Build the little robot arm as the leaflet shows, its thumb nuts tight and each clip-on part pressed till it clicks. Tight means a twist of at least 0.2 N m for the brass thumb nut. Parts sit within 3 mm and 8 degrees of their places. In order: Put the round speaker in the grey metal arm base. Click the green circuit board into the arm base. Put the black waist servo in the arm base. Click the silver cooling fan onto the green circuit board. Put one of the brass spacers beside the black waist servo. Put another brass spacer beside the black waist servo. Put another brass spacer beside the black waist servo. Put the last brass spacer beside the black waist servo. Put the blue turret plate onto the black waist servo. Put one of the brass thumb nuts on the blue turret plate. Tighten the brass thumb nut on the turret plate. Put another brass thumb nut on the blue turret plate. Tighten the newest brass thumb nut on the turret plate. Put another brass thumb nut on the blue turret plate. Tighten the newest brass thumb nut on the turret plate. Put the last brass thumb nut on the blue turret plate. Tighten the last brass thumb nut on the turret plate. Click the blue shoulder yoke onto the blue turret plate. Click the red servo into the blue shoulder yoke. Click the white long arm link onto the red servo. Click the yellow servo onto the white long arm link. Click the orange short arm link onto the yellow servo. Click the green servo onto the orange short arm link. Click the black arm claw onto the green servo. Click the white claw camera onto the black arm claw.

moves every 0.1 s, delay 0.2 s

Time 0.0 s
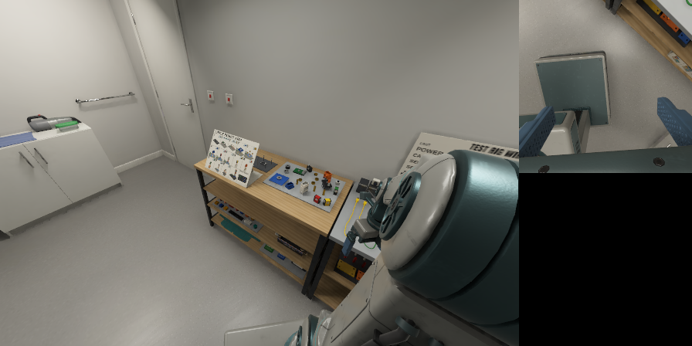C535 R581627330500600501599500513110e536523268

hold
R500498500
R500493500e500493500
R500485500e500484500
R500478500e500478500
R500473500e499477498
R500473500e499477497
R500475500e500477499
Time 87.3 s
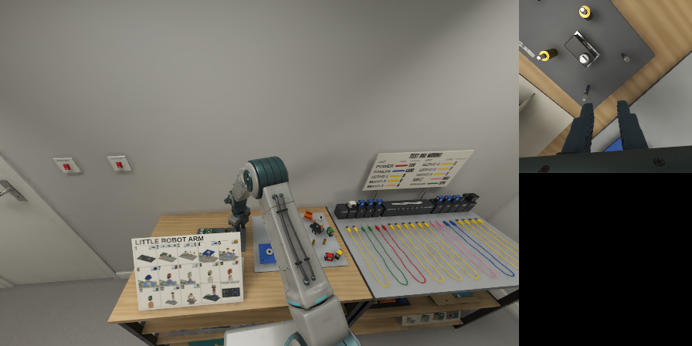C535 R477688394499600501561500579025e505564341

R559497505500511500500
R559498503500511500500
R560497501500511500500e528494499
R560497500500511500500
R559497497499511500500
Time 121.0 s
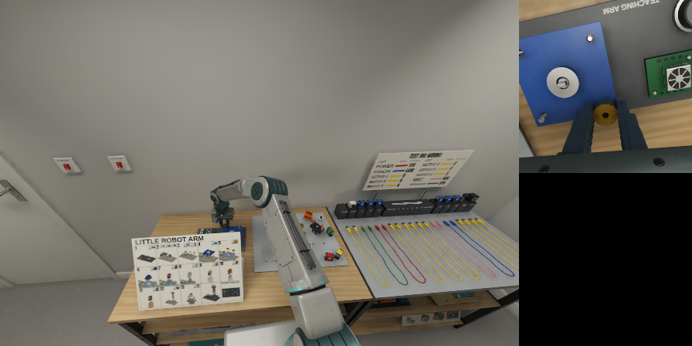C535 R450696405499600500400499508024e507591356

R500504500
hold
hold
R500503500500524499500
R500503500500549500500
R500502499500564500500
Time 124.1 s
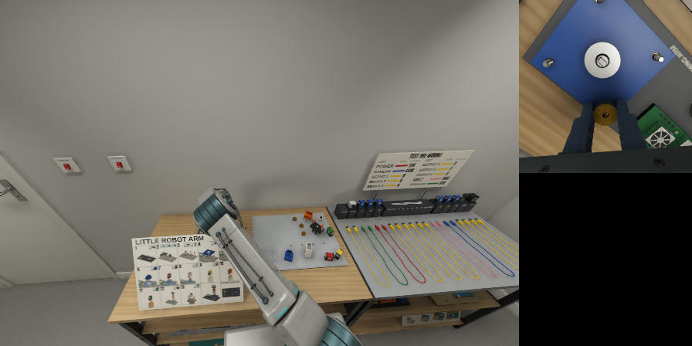C535 R450699406499600501433500426023e469592334

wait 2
R501501500500500500511
hold
R500500500
hold
R499499500500487500500
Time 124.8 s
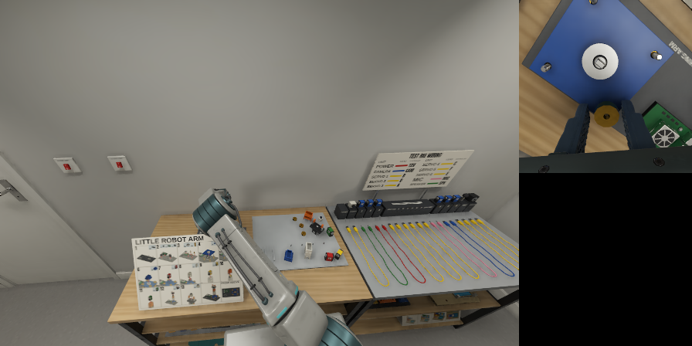C535 R450699405499600501431500428034e469592334

R500500500500465500500e504497502
R500500500500447500500
R500500500500440500500
R500499500500440500500
R500500500500440500500
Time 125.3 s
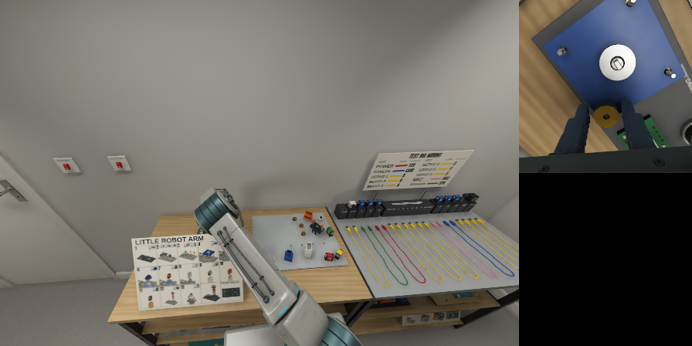C535 R450699405499600501466500406034e471591335

R500500500500440500500
R500500500500439500500
R500500500500439500500
R500500500500440500500
R500500500500440500500
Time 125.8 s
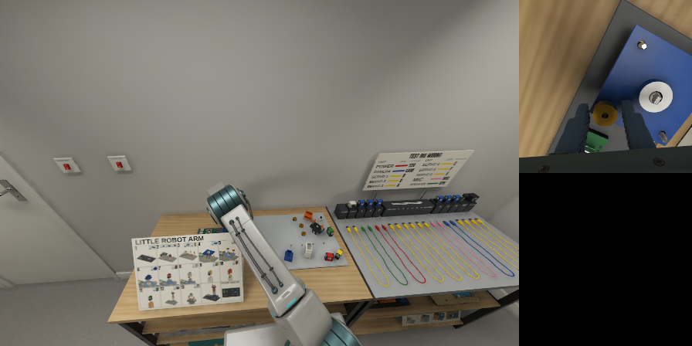C535 R450699405499600501565501424034e478588340

R500500500499440500500
R500500500499440499500
R500500500500440500500
R500500499500440500500
R501499500500440500500
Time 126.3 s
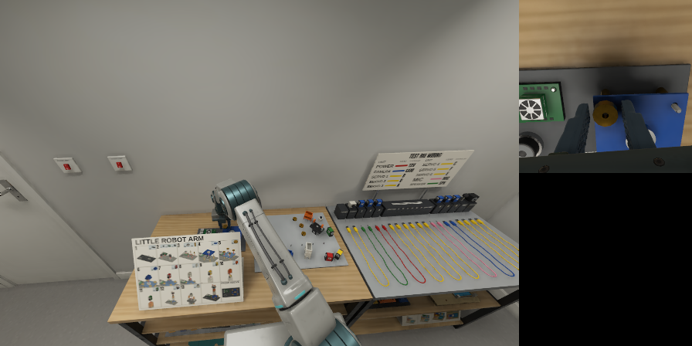C535 R450699406499600500598501519034e485587345

R500500500500440500500
R500500500500439500500
R500500499500439500500
R500500500500440500500
R500501500500440500500
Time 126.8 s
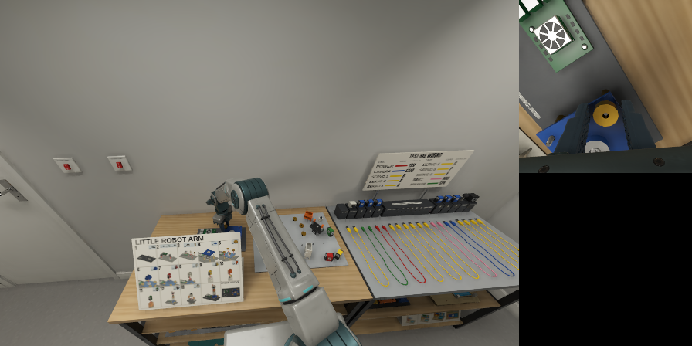C535 R450699405499600501531500595034e493587349

R500500500500440500500
R500500500500440500500
R500500500500440499500
R500500501500440500500
R499500500500440500500
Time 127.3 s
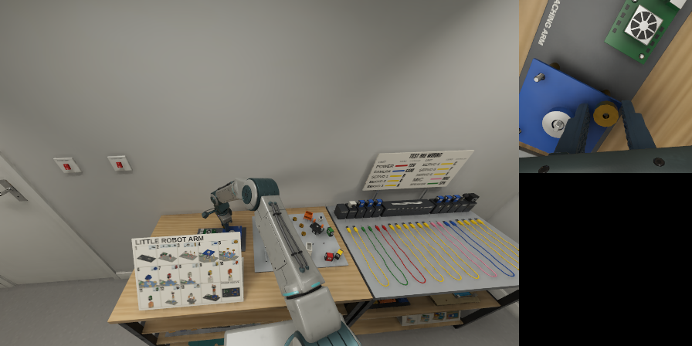C535 R450699405499600501433499574034e501590353

R500500500500452500500
R500500499500475500500
R500500500500493500500
hold
R500500500500500500500
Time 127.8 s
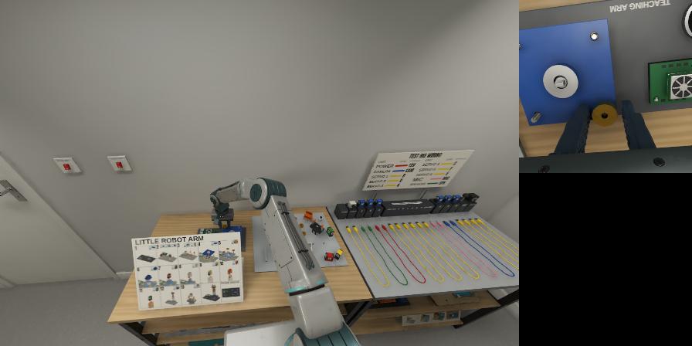C535 R450699405500600501400500498034e506593356

hold
R500500500500500500466
hold
hold
hold
R499500500500504500500
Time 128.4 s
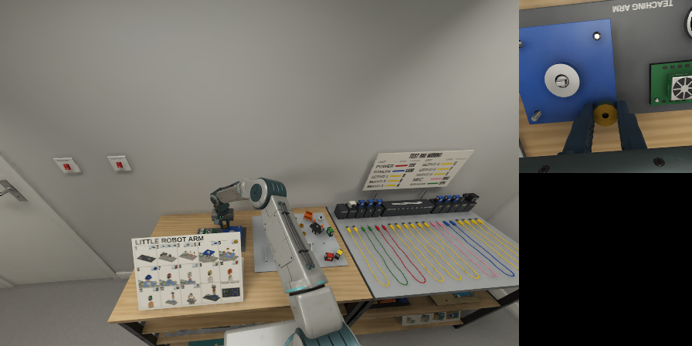C535 R450699406500600501400500497024e506593356

R499500500500525500500
R499500500500548501500
R500500500500562500500
R500500500500564500500
R500500500500564500500
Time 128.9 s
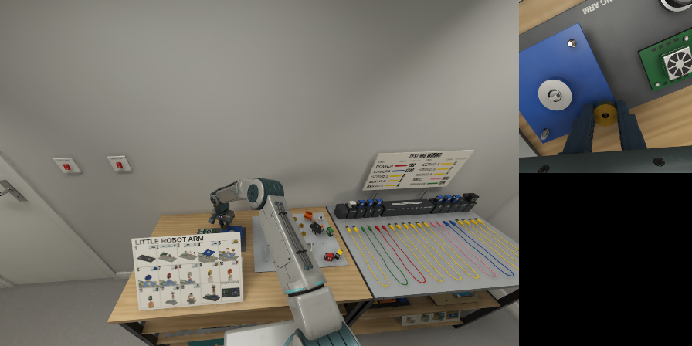C535 R450699406500600501408499540023e504592355

R500500500500564500500
R500500500501565500500
R500500500501565500500
R500500500500564500500
R500500500500564500500
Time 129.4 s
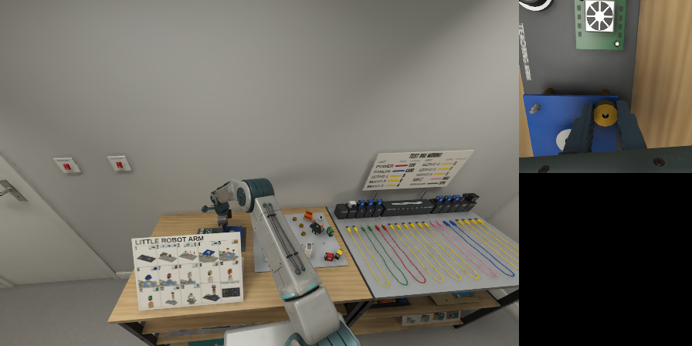C535 R450699406500600500497500600023e497589351

R500499500501564500500
R500499500501564500500
R500499500500564500500
R500499500500564500500
R500499500500564500500
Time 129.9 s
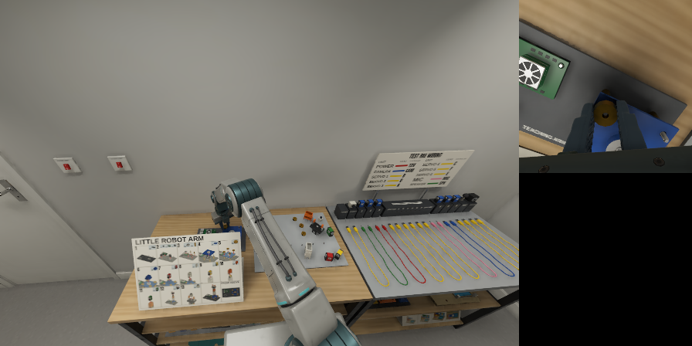C535 R450699405499600500589501546023e489587346

R500499500500564500500
R500499500500564500500
R500499500500565500500
R500499500500565500500
R500499500500564500500
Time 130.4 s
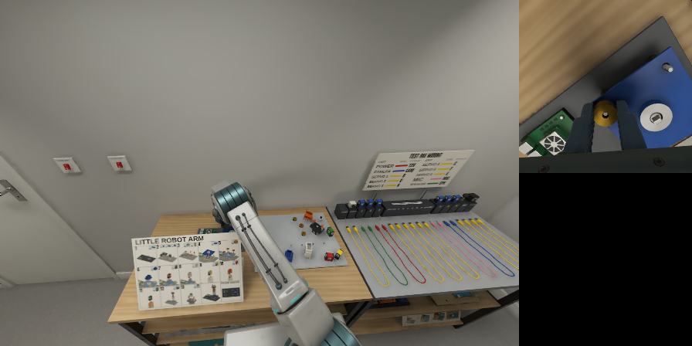C535 R450699405499600500580501440023e481588342

R500499500500564500500
R500499500500564500500
R501498500500564500500
R501498500500560500500
R500498500500539499500
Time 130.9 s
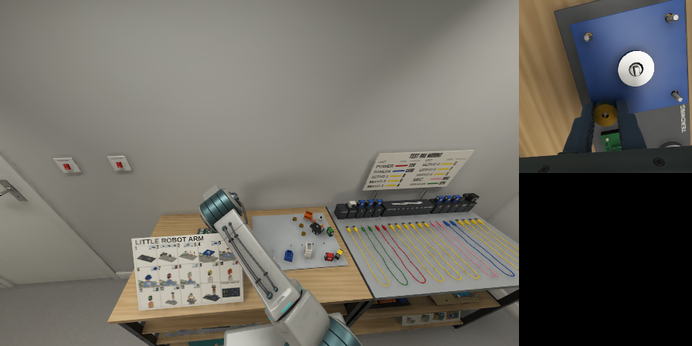C535 R450699405499600501480500402023e473590336

R500498500500516500500
R500498500500503500500
hold
hold
R500498500500500500511
hold
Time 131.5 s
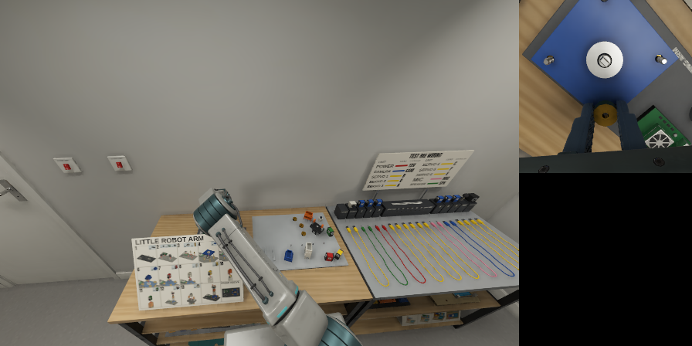C535 R450699405499600501438500421023e470592334

hold
R501501500
R501501500500487500500
R501500500500465500500
R500500500500447500500
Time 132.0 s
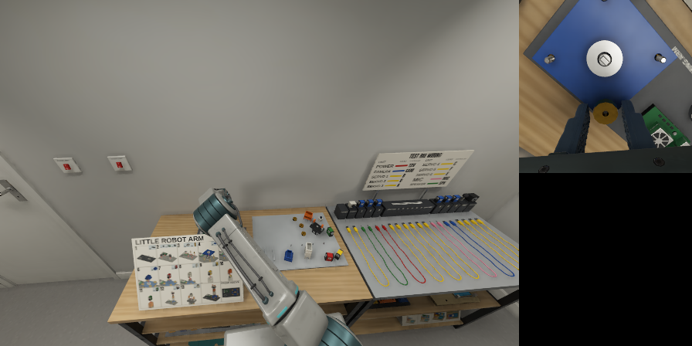C535 R450699406499600501438500421034e470592334

R500500500500440500500
R500500499500439500500
R501500499500440500500
R500500500500440500500
R500500500500440500500
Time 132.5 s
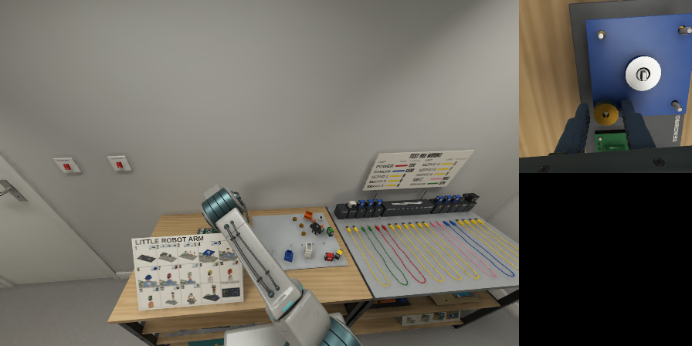C535 R450699405499600501517501402034e475589338

R500500500500440500500e512498508
R501500500499440500500
R500500500499439500500
R500499500500439500500
R500499500500440500500
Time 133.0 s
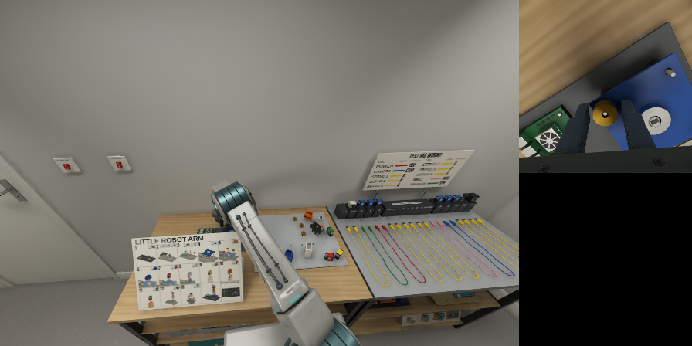C535 R450699405499600500594501466034e482587342

R500500500500440500500
R500500500500440500500
R500500500500440500500
R500499499500440500500
R500500500500440500500
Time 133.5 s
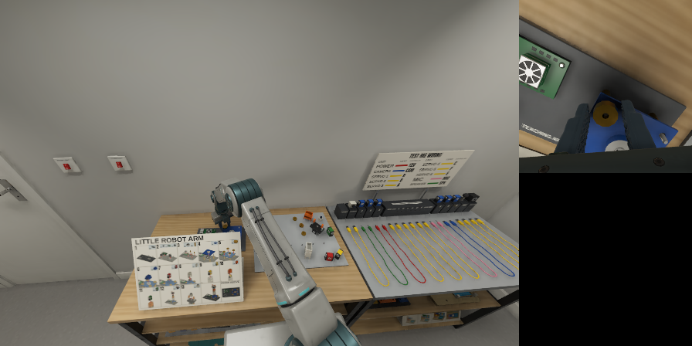C535 R450699406499600500575500566034e489587347

R500501500500440500500
R500501500500440500500
R500500500500439500500
R500500500500439500500
R500500500500440500500
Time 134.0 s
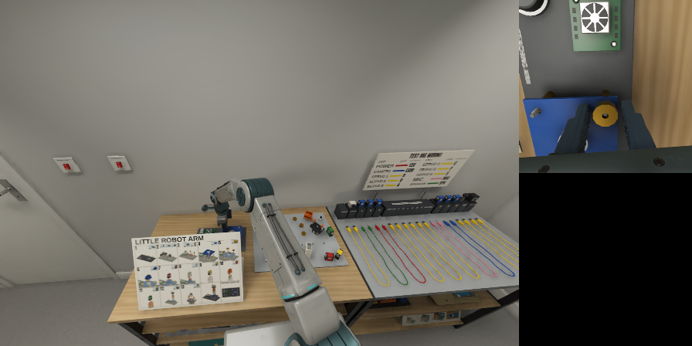C535 R450699406499600501480499598034e497588351

R500500500500440500500
R500500500500440500500
R500500500500440500500
R500500500500452500500
R501500500500475500500
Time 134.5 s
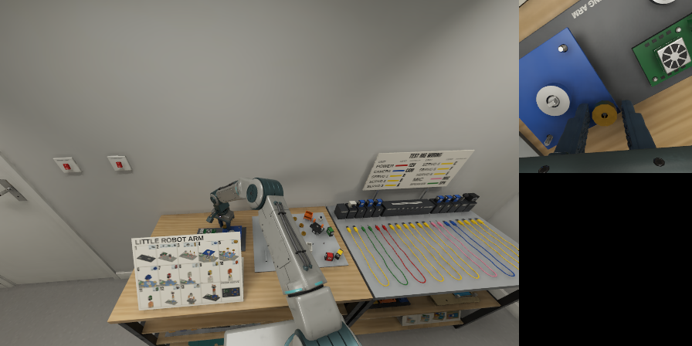C535 R450699406499600501405499530034e504591355

R500500499500493500500
hold
hold
R500500500500500500466
hold
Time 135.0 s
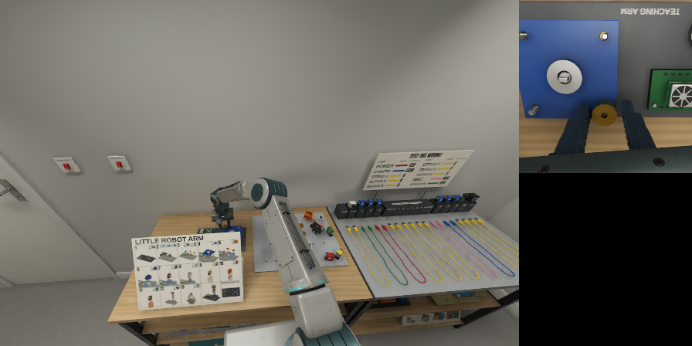C535 R450698405499600501401500487034e507593356

hold
R499500500
R499500500500505500500
R499500500500525500500
R500500500500548500500
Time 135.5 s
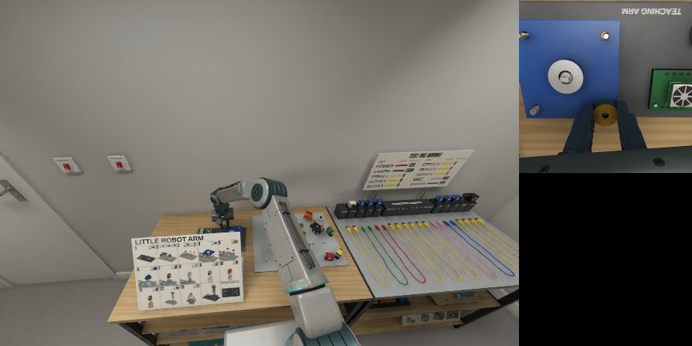C535 R450699406500600501401500488023e507593356

R500500500500561500500
R500500500501564500500
R500500500501564500500
R500500500501565500500
R500500500500565500500
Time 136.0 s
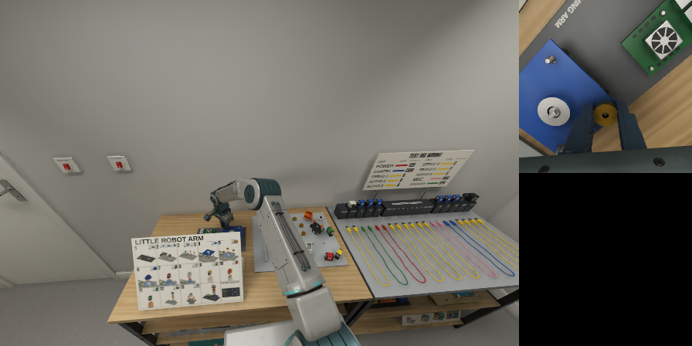C535 R450699406500600501427499569023e502590354

R500500500500564500500
R500500500501564500500
R500500500501564500500
R500499500500564500500
R500499500500564500500
